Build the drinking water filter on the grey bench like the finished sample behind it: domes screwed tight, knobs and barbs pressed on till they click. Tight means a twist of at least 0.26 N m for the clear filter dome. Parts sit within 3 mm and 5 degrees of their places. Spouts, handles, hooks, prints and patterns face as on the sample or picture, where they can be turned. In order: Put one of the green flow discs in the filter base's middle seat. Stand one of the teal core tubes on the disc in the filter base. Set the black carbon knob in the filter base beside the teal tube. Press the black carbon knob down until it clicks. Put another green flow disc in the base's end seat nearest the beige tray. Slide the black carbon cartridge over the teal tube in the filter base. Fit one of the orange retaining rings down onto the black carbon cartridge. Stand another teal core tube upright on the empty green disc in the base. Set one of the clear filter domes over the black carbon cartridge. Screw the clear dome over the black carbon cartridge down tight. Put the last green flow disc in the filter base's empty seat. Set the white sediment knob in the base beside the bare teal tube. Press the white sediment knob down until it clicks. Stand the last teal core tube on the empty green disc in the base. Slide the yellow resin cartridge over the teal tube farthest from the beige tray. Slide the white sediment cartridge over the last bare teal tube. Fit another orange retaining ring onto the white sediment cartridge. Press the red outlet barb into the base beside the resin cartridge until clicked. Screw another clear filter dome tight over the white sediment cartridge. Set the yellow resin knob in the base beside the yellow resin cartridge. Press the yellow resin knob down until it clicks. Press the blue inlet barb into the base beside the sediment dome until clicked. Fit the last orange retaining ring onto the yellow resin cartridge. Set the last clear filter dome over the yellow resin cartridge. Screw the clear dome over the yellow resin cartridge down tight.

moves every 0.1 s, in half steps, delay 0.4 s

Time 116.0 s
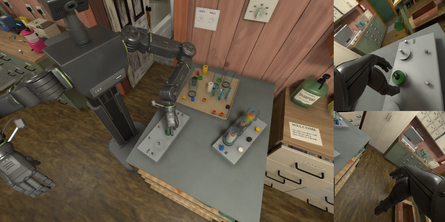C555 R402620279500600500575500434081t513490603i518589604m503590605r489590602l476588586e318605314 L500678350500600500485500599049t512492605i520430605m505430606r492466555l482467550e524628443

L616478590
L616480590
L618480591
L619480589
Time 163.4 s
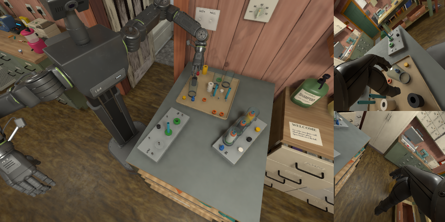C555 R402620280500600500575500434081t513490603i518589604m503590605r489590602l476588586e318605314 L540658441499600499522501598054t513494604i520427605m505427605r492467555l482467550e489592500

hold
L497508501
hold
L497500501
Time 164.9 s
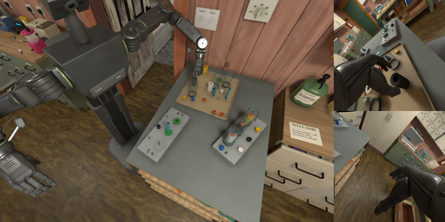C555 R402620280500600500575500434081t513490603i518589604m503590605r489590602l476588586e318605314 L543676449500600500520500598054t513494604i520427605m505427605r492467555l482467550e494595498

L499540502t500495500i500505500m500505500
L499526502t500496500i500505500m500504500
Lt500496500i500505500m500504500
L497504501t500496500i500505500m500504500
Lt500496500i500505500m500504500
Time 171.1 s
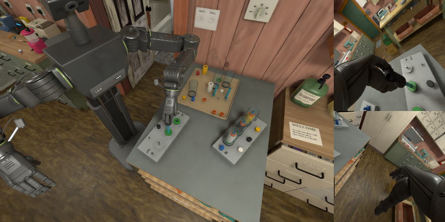C555 R402620279500600500575500434081t513490603i518589604m503590605r489590602l476588586e318606314 L497650349500600500520500598027t514481605i520442605m505441605r491464547l482465542e528615441

hold
L499520502
L499542502
L499566502e492524505
L499578502t500484496e491530504
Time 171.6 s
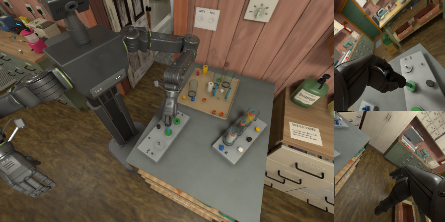C555 R402620279500600500575500434081t513490603i518589604m503590605r489590602l476588586e318606314 L497651349500600500520500598027t514481605i520442605m505441605r491464547l482465542e528616441

L496582502e491530504
L496578502
L496562502
L498546503
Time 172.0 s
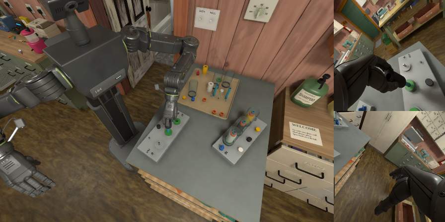C555 R402620279500600500575500434081t513490603i518589604m503590605r489590602l476588586e318605314 L497658349500600500520500598027t514481605i520442605m505441605r491464547l482465542e527618442

L499526502
hold
hold
hold
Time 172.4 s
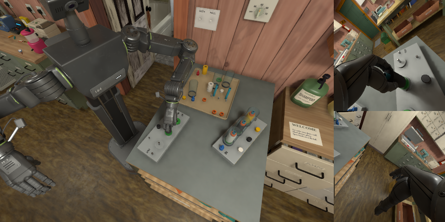C555 R402620279500600500575500434081t513490603i518589604m503590605r489590602l476588586e318605314 L497670348500600500520500598027t513481605i520442605m505440605r491464547l482465542e526623442

Lt501488497i499506499m500506498
L501498503t500496500i500502500m500502500
Lt500501500i500499500m500499500
L501494503t500501500i500499500m500499500
L499478502t500501500i500498500m500498500
L502458504t500502500i500498500m500497500
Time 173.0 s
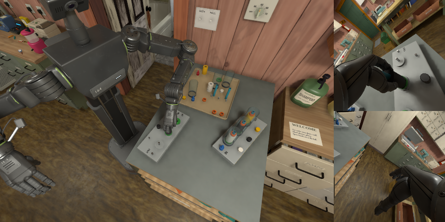C555 R402620279500600500575500434081t513490603i518589604m503590605r489590602l476588586e318605314 L497673348500600500520500598027t513481604i520442605m505440605r491464547l482465542e525624442

L515430509500494500500t500505500i500494500m500495500r500501501l500500501
L536414518500486500500t500507500i500492500m500493500l501502502
L568430530500480500500i500493500r500500504l500501503
L596460542500476500500r500501503l501502505
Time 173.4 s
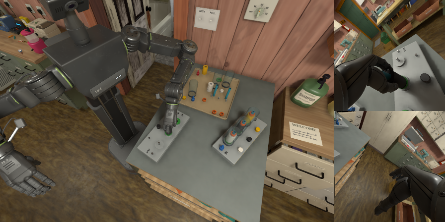C555 R402620279500600500575500434081t513490603i518589604m503590605r489590602l476588586e318605314 L497672348500600500520500598031t512483605i520440606m505439605r491464547l482465542e525624442

L615496549500474500500r500501506
L622520554500472500500l500500503
L624534555500472500500r500500504l500500502
L624540555500472500500
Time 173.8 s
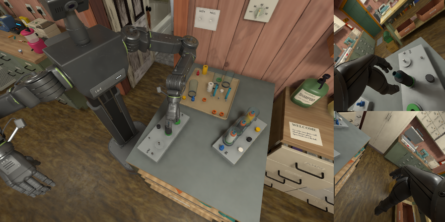C555 R402620279500600500575500434081t513490603i518589604m503590605r489590602l476588586e318605314 L502660350500600500514500599045t512489605i520432606m505432605r491465548l482466544e527618445

L622542554501472498500r500500501
L620542553499472497500l501500501e489492533
L620544553499472497500e492492525
L620544553499472497500
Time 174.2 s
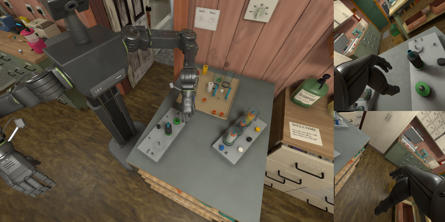C555 R402620279500600500575500434081t513490603i518589604m503590605r489590602l476588586e318605314 L521661358499600500500500600047t512491605i520431606m505431605r491466554l482467549e525615456

L622542554501470498500
L620544553501470498500
L620544553500472500500
L619546552500472500500
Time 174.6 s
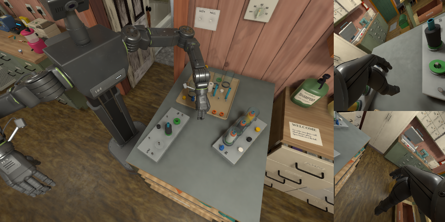C555 R402620279500600500575500434081t513490603i518589604m503590605r489590602l476588586e318605314 L540668366499600500484500599047t512491605i520431606m505431605r491466555l482467550e523614462

L613550548501472498500
L600556543499474497500
L570560531499480497500
L541556518499486497500
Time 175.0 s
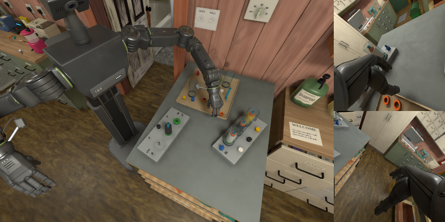C555 R402620279500600500575500434081t513490603i518589604m503590605r489590602l476588586e318605314 L560676375499600500468500595047t512491605i520431606m505431605r491466555l482467550e522615462

L516540508
L505522503
hold
hold
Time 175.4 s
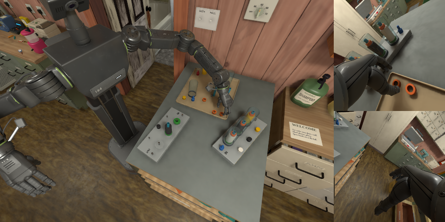C555 R402620280500600500575500434081t513490603i518589604m503590605r489590602l476588586e318605314 L577684382499600500455500589047t512491605i520431606m505431605r491466555l482467550e523619458

hold
hold
hold
hold
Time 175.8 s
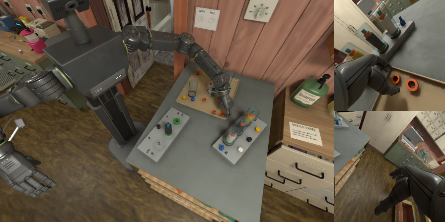C555 R402620280500600500575500434081t513490603i518589604m503590605r489590602l476588586e318605314 L579689383500600500452500588047t512491605i520431606m505431605r491466555l482467550e523622456

L497498498
hold
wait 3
L502496497491500495500t500499500i500501500m500501500
L506494490480500490500t501494499i500503499m500503499r500500499l500500499
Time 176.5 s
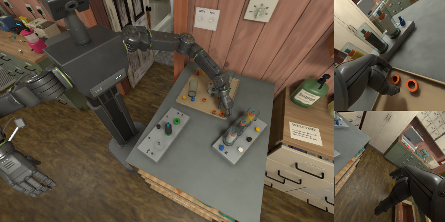C555 R402620280500600500575500434081t513490603i518589604m503590605r489590602l476588586e318605314 L579690382500600500452500588047t512491605i520431606m505431605r491466555l482467550e523622456

L508492484472500485500t500499500i500501500m500501500r500501500l500500501
L509490482468500483500t500495500i500503500m500503500r500500499l500500499
L509492482468500483500t500502500i500499500m501500500r500500501l500500501
L509494482470500484500t500501500
L507502488478500489500m500499500
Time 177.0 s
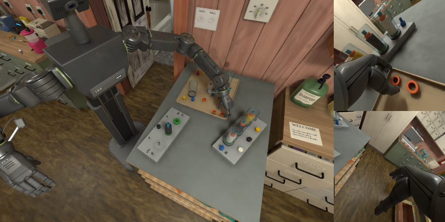C555 R402620279500600500575500434081t513490603i518589604m503590605r489590602l476588586e318605314 L580689382502600496453504588044t513489605i520432605m505432605r491466555l482467550e522622457

L503512495
L501516498
L499516502
L494510510
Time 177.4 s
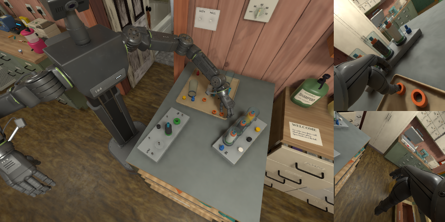C555 R402620280500600500575500434081t513490603i518589604m503590605r489590602l476588586e318605314 L582688378511597479454524586042t513488605i520433605m506433605r491466556l482467550e521625459

L488504519
L486500527
L484498530
L483500532
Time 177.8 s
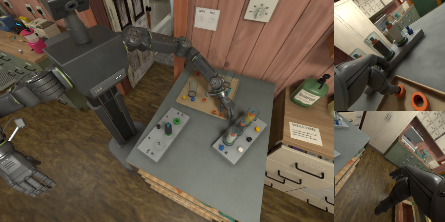C555 R402620279500600500575500434081t513490603i518589604m503590605r489590602l476588586e318605314 L582690377513596474455529584043t513488605i520432605m505433605r491466556l482467550e520628458

L484498530e495482527
L489496522
L493492512
L496486502509500505500
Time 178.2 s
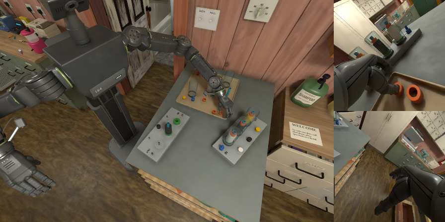C555 R402620280500600500575500434081t513490603i518589604m503590605r489590602l476588586e318605314 L581691380514596474455529584043t513488605i520432605m505433605r491466556l482467550e518628461

L498480499518500509500
L496484507525500513500
L491494518530500516500
L485502528532500517500
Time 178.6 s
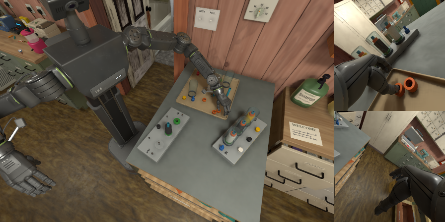C555 R402620280500600500575500434081t513490603i518589604m503590605r489590602l476588586e318605314 L579691384514596474455529584043t513488605i520432605m505433605r491466556l482467550e518625465

L486504531532500517500
L488502523523498512500
L494500513
L497500505506500501500
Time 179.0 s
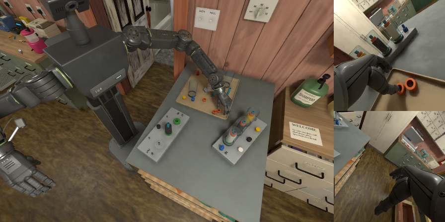C555 R402620279500600500575500434081t513490603i518589604m503590605r489590602l476588586e318605314 L578689385508599485453517587043t513488605i520432605m505433605r491466556l482467550e520621464

hold
hold
L497498501500500500500
hold
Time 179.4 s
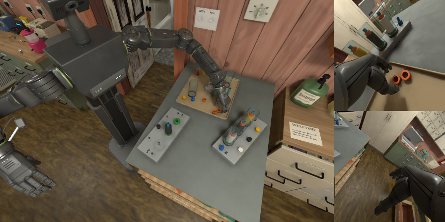C555 R402620280500600500575500434081t513490603i518589604m503590605r489590602l476588586e318605314 L576689389500600499452501588043t513488605i520432605m505433605r491466556l482467550e521619463

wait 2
L497510501t500495500i500505500m500505500
L497520501
L496528500t500495500i500505500m500505500
L497526501t500496500i500505500m500505500
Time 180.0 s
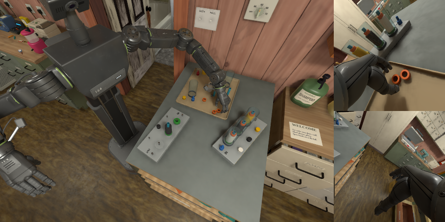C555 R402620280500600500575500434081t513490603i518589604m503590605r489590602l476588586e318605314 L576689389500600500452500588043t513488605i520432605m505433605r491466556l482467550e521619463

Lt500496500i500505500m500505500
Lt500496500i500504500m500505500
Lt500495500i500504500m500505500
L499500502t500495500i500504500m500505500
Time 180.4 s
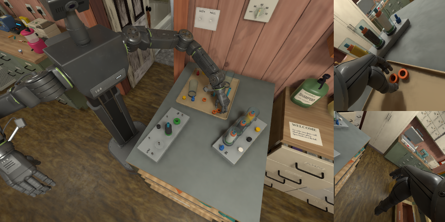C555 R402620280500600500575500434081t513490603i518589604m503590605r489590602l476588586e318605314 L576693389500600500452500588033t513484605i520437605m505438605r491466556l482467550e521620462

Lt500495500i500504500m500505500
Lt499500500i500504500m500499500
Li500504500
Lt500496499i499500500m500502499
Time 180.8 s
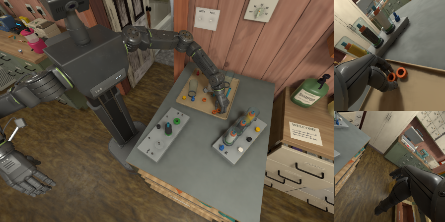C555 R402620280500600500575500434081t513490603i518589604m503590605r489590602l476588586e318605314 L576694389500600500452500588023t513479605i520443605m505444605r491466556l482467550e521621462

Lt501489498i499502500m500505499r500500499l500500499
Lt502486497i499503499m500507498r500500497l501500498
L494486499500502500500i500505499
L487462494500504500500i500506498m500507498l501500498
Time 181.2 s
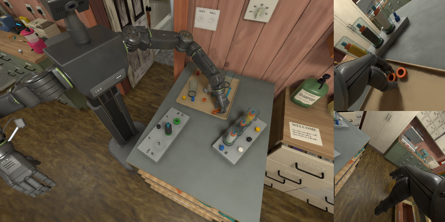C555 R402620279500600500575500434081t513490603i518589604m503590605r489590602l476588586e318605314 L576694389500600500452500588021t512479605i520447605m505444605r491466556l482467550e521621461

L466440484500510500500t500488496m500508497r500500498l501500498
L436428470500514500500i499505498r500500498
L408428455500518500500t501487496r500500498l500500498
L392430446500520500500t501485496i499505498m499508497r500500498l500500498
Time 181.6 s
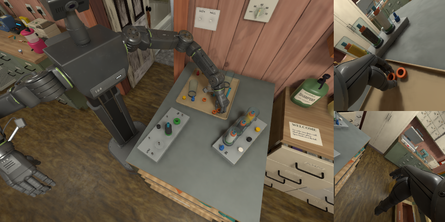C555 R402620280500600500575500434081t513490603i518589604m503590605r489590602l476588586e318605314 L575693389500600500453500588018t513476605i520446606m505445605r492466553l483467549e521621462

L384436441500522500500t501484495i499506498m499509497r500500498
L382438440499522502500r500500498l500500498
L379440440499522502500r500499498e506486494
L379440440499522502500l500499498
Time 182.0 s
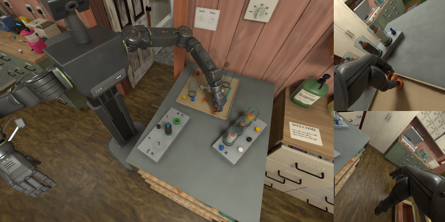C555 R402620280500600500575500434081t513490603i518589604m503590605r489590602l476588586e318605314 L565683384500600500459500591018t513476604i520447605m505445605r492466551l483467546e520617465

L379440440499524502500
L379442440499524502500
L379440440499522502500r500499499l500499499
L381442441500522500500
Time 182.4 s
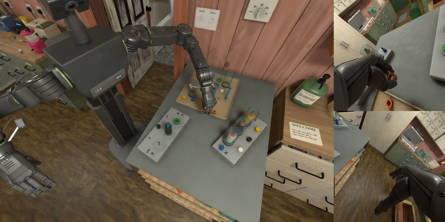C555 R402620279500600500575500434081t513490603i518589604m503590605r489590602l476588586e318605314 L547673374501600500471500596017t513476604i520447605m505445606r492466549l482467544e520614467

L379440440500522500500
L381442441500522500500
L381446441499522502500e522502418
L383454442501522503500
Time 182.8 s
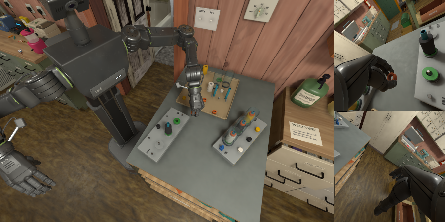C555 R402620279500600500575500434081t513490603i518589604m503590605r489590602l476588586e318605314 L528664364500600500483500598017t513476604i520447605m505445606r492465548l482466543e522614463

L401476451499518502500
L429504466499514502500
L459520482
L483520494500504500500
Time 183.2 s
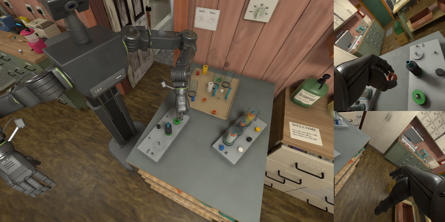C555 R402620279500600500575500434081t513490603i518589604m503590605r489590602l476588586e318605314 L509655354501600500495500600017t513476604i520447605m505445606r492465548l482465543e526615452

hold
Lt501485496m500510496r499499499
hold
hold
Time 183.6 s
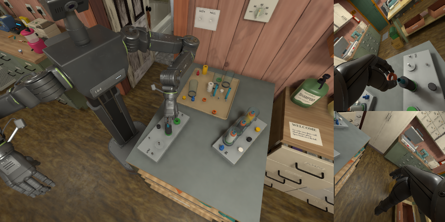C555 R402620279500600500575500434081t513490603i518589604m503590605r489590602l476588586e318605314 L498655348500600500502500600017t513476604i520447605m505445606r492465548l482465543e527617441

hold
hold
hold
L500500504
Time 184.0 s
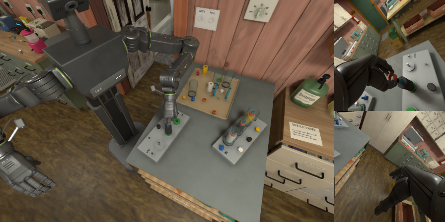C555 R402620279500600500575500434081t513490603i518589604m503590605r489590602l476588586e318605314 L497655348500600500503500600017t513476605i520447605m505446606r491464547l482465542e527618440

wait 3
L500514504
L500526504
L500530504
L500522504
L498518503
L499514502
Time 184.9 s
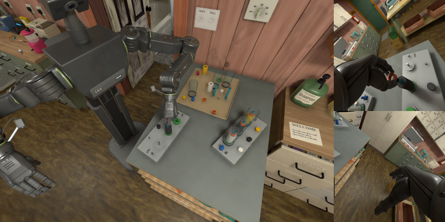C555 R402620279500600500575500434081t513490603i518589604m503590605r489590602l476588586e318605314 L497657348500600500503500600017t513476605i520447605m505446606r491464547l482465542e527618441

L499510502
hold
hold
hold
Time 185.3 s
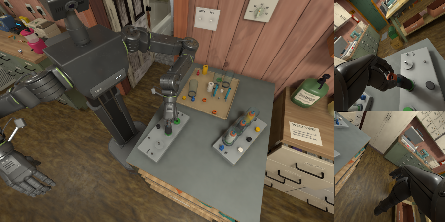C555 R402620279500600500575500434081t513490603i518589604m503590605r489590602l476588586e318605314 L497661349500600500502500600017t513476605i520447605m505446605r491464547l482465542e527620441

L501500503t500488497i499504499m500507497
Lt500496499i500501500m500503499
Lt500501500i500499500m500499500
L499496502t500501500i500499500m500499500
